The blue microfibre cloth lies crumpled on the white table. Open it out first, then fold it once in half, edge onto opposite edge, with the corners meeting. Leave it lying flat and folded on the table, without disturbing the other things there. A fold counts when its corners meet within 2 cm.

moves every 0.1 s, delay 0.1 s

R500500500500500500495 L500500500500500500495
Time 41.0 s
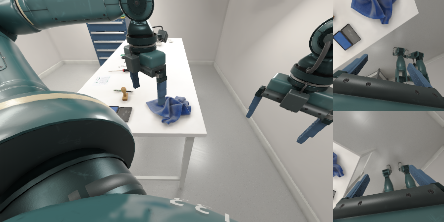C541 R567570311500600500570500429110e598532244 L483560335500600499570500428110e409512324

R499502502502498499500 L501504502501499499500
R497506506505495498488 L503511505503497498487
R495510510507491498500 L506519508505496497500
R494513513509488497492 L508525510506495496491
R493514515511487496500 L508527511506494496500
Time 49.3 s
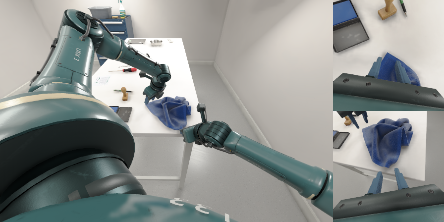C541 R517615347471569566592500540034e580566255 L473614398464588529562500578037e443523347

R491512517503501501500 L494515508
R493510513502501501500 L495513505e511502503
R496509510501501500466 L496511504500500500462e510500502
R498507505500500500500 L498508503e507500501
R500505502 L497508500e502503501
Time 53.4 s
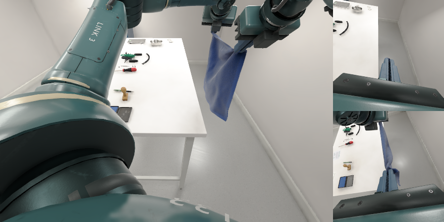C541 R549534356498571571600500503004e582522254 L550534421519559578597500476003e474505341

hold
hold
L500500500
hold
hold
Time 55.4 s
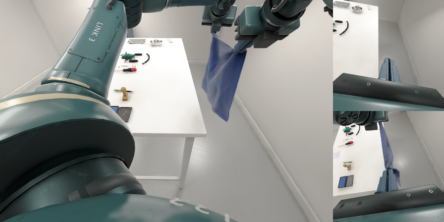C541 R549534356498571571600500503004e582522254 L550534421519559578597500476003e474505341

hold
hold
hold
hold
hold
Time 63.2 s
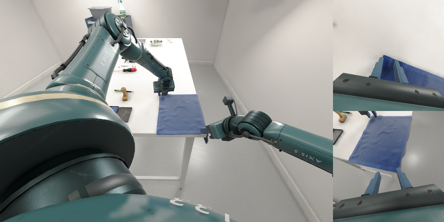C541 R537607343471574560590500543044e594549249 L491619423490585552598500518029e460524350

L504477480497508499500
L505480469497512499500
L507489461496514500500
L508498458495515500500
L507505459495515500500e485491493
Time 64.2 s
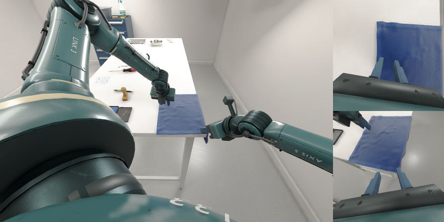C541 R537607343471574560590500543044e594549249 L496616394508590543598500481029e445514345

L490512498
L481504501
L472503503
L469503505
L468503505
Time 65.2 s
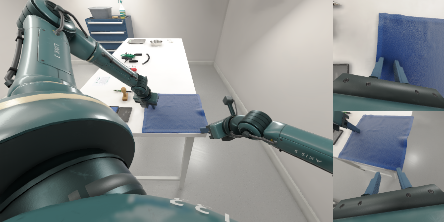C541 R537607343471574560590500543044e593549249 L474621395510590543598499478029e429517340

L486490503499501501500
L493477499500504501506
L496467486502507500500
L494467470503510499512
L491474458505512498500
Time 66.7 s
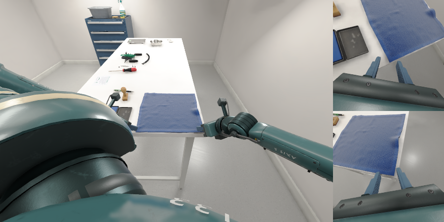C541 R536613350474573563593501538044e587554253 L459613352535579550582500442044e395513302

hold
R500500501500500500497 L500501500
R500504503500500500497 L505505503
R499510506 L511511507500500500497
R499514507 L515514509
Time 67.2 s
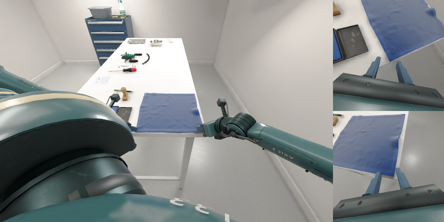C541 R536614351474573563593500537041e587554254 L458613351535579550582500442044e394514303

R499514508 L514514508
R499511508 L511512507
R497509507500500500460 L507510507500500500460
R498507505 L504507504
R498505502 L501505501
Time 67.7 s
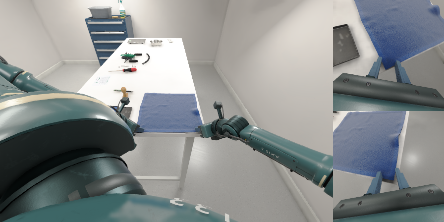C541 R535621355474573563593500537032e582559256 L465621356536579550582500442032e396523313

R500505500 L501503500
R501505500 L500503501
R502505500 L500503502
R502505500 L500503501
hold
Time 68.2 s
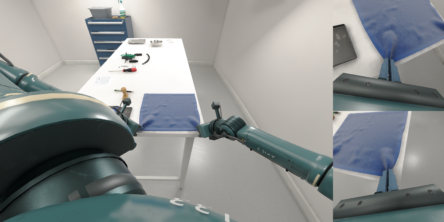C541 R533621356473572564593501538004e581560257 L467621356536578550581500442004e397524314

hold
R502496496498501498500 L499495497497499503500
R501487492497502498500 L499486492493498505500
R502475488497502498500 L498476488490497507500
R502467484496502498500 L498469484488497508500
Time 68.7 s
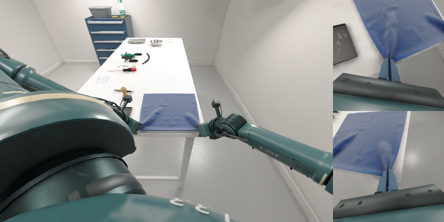C542 R533617353476574562593500536004e582557256 L467617354532583546583499444004e398520314

R502464483496503498500 L498467483487497509500
R502464484496503499500 L498468483486497509500
R502466484496503499500 L499469484487497509500e536446489
R502467484496503498500 L499470485488497508500e524462484
R502467485496503498500 L499470485489496508500e503483481
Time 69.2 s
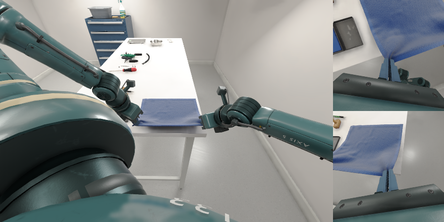C541 R533600345479579558595501533004e588544254 L466601345516595526585500448004e411494310

R501466485496503498500 L498468485488496508500e487501482
R501471486496502498500 L499472486489497507500e482511488
R502478489497502499500 L499479489491498505500e484514495
R502487494 L499488494495499503500e490510499
L499495498498499502500e496505501
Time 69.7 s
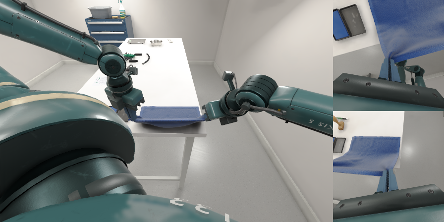C541 R533586338483583554596501529004e590533251 L467587338506599509588499452004e408493303

Le500501501
hold
hold
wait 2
R502501510503500500500 L498503512499498501500
R502504521508500501500 L498506523497497502500
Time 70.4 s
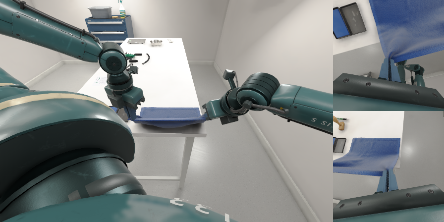C541 R533586338483583554596501529004e591532251 L467587337504600507588500452004e407495303

R503508532512500503500 L498510535495496503500
R504510538515500504500 L498513541494496504500
R503515539515499504500 L498519542494495504500
R503520536515499504500 L498525540495495504500
R503524533514500504500 L498530536495495504500
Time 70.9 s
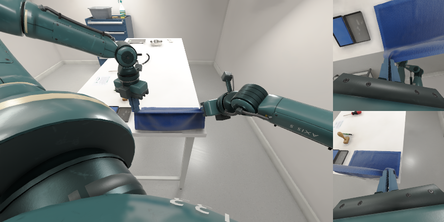C541 R533590354477569569595501531004e588542254 L467592354500600498591499458004e410503319

R504525529513500503500 L498532533495496503500e510536530
R503524525511500502500 L497530528496496502500
R503521520509500502500 L497527523498497502500
R503519516506500501500 L498525518499498502500
R504518514504501501500 L498525515499498502500
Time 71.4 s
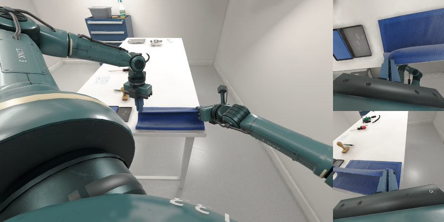C541 R533602368472552581595501532004e580557257 L467606369497599489593499463004e415521333

R504516512503501500500 L497523513
R503515510503500500500 L497520511500499501500
R504508506 L498512507500499501500
hold
hold
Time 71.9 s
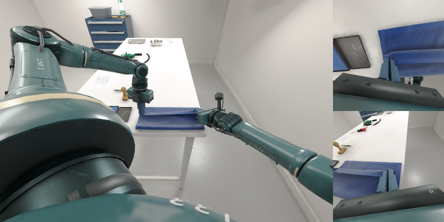C541 R533609373471547583594500533004e574561260 L467616375496599486594499465004e418529337

R503500501
hold
hold
R503498503501501500500 L498501506
R502496506503501500500 L498501510
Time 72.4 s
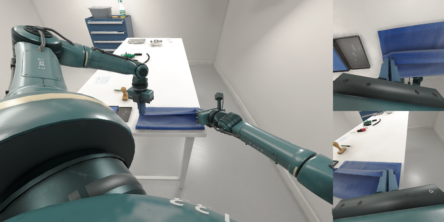C541 R533609374471547583594500533004e573561260 L467616375496599486594499465004e418528338

R501495508504501501500 L499501512
R501495508 L499502510501500501518
R502496506502500500500 L498503507
L498503503
L498502501
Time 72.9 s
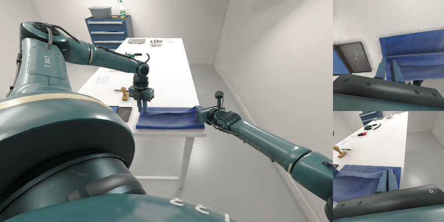C541 R533607377471543586595500532004e571560261 L467617379495599487594500465020e422527340

L499499500500500500504
R500500500 L499490499
R500500500500500500518 L499480497500499500506
R501501500 L498474495502499500500e480509489
R502502500 L498473493503499500500e479507487
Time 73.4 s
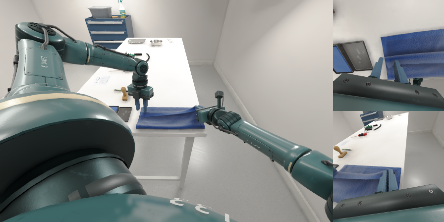C541 R533607377471542586595500533004e571560261 L466614379496599487594500465030e420527338

R502502500e499497501 L499473491503498499513e485493487
Re500498501 L498474490505497499500e490474485
L496474488508495498500
R499498499500500500506 L494474485509494497510
R500487497 L494473483510493497500
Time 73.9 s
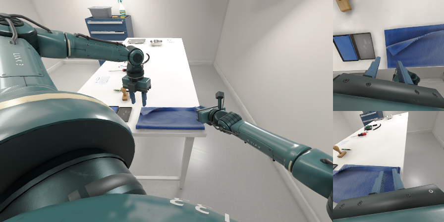C541 R534608377471542586595500533022e570559262 L465599374498600496595501470045e412520330

R503476493498501500510 L494472482511492497506
R506469487493503499500 L495476484509494497500
R506469483488505497510 L495483489506496498500
R506474482485506496500 L498493495503498499500
R506479481484506496509
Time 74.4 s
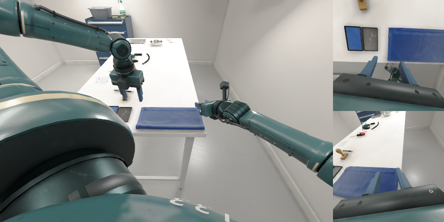C541 R536596372475551583596501529046e579553259 L462586366503599513598500481060e407503315

R507481480483506496500
R506482480484505497505
R504484483486504497500
R504488487489504498500
R501494494
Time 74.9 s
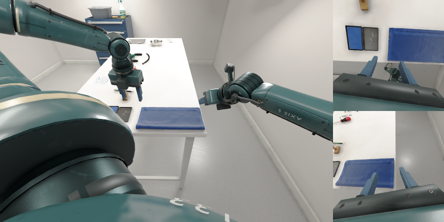C541 R539586362487573567598500519060e581538258 L462586366503599514598500482060e407503314

hold
hold
R500500500500500499500
hold
R500500500
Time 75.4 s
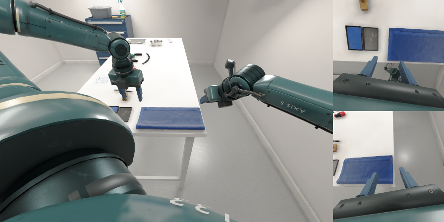C541 R539585360489577563599500517060e580536259 L462586366503599514598500482060e407503314

L500499500
hold
R501501500
R501501501
hold
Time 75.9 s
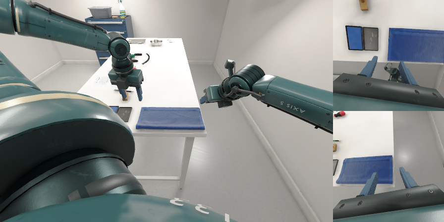C541 R539585360489577563599500517060e580536259 L462586366503599514598500482060e407502314

hold
hold
hold
hold
hold
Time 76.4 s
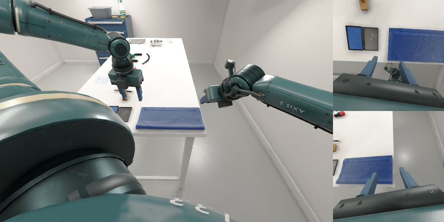C541 R540585360489577563599500517060e580536259 L462586366503599514598500482060e407502314

hold
hold
hold
hold
hold
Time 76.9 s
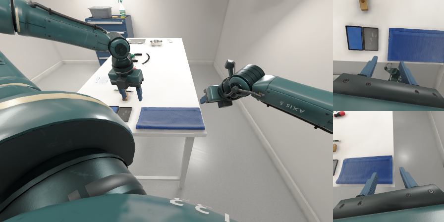C541 R540585360489577563599500517060e580536259 L462586366503599514598500482060e407502314

done
